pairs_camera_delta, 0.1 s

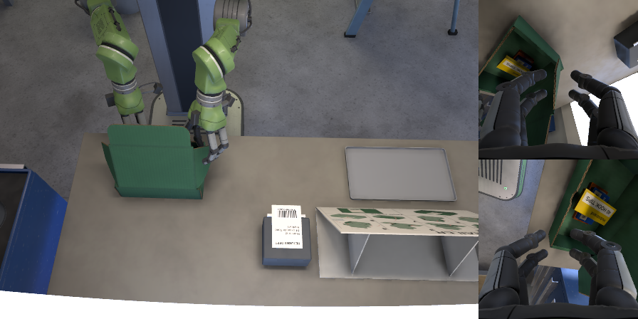R -288 -87 1117, -4 62 78, 39 73 -56, 37, tips 18 -27 146, 18 27 146, -18 27 146, -18 -26 146. L -92 -20 1031, -14 77 62, 73 50 -46, 37, tips 18 27 147, 18 -26 147, -18 -27 146, -18 26 147. Base. Camera 1898, 0 -45 -89

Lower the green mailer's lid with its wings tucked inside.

R: position x=-8 y=-3 z=+0 rotation rx=-1.2 ry=-5.9 rz=-6.6 grip=+1 thumb thumb_x=+0 thumb_y=+0 thumb_z=+0 index index_x=+0 index_y=+0 index_z=+0 middle middle_x=+0 middle_y=+0 middle_z=+0 ring ring_x=+0 ring_y=+0 ring_z=+0 | L: position x=+0 y=+0 z=+0 rotation rx=+0.0 ry=+0.0 rz=+0.0 grip=+1 thumb thumb_x=+0 thumb_y=+0 thumb_z=+0 index index_x=+0 index_y=+0 index_z=+0 middle middle_x=+0 middle_y=+0 middle_z=+0 ring ring_x=+0 ring_y=+0 ring_z=+0 | base forward=+0 left=+0 turn_left=+0.0
